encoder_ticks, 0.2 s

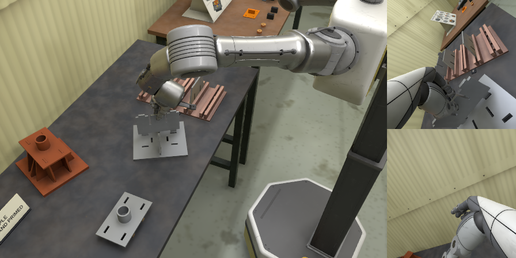R joints 55 30 -3 105 -124 76 -110, 656 -32 503, 13 88 -46, 99 -10 10, 104, tips 9 -10 133, 25 112 135, 7 113 135, -11 113 131. L joints 97 82 -133 106 -124 1 -162, 559 380 111, 27 16 -95, -63 78 -4, 0, tips 17 -42 134, 24 -59 135, 7 -57 135, -11 -41 64. Torso joints 812. Camera -120 1122 1037, 41 -58 -71, -82 -58 0
2673,2390,2013,3239,641,2918,792,104,9,-10,133,25,112,135,7,113,135,-11,113,131,3157,2977,530,3250,635,2056,207,0,17,-42,134,24,-59,135,7,-57,135,-11,-41,64,812

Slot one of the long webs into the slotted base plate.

2672,2391,2013,3239,642,2917,791,104,9,-10,133,25,112,135,7,113,135,-11,113,131,3199,2945,470,3241,632,2029,219,0,24,-75,118,22,-42,128,5,-39,125,-11,-41,64,812
